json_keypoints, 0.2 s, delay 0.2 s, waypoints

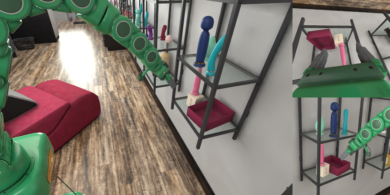R 770 165 1003, 58 11 -80, -17 98 1, 90. Camera 410 -482 1416, 29 77 -57, 93 -36 0
{"arm": {"points": [699.7, 151.6, 1100.0, 779.3, 110.5, 1003.0, 760.4, 218.9, 1003.9]}}

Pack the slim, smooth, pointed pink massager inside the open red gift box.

{"arm": {"points": [748.2, 156.8, 1056.2, 838.7, 120.2, 969.2, 820.8, 222.7, 969.6]}}
